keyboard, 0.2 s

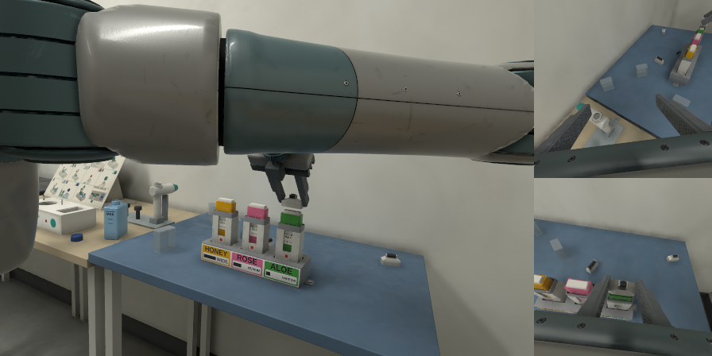R 74 147 699, 29 72 63, 91 0 -43, 50. L -419 94 1006, 74 64 18, 23 -1 -97, 128. Base. Camera 1130, 1 14 99, 100 -7 0

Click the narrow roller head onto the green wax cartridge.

R> f9 x12
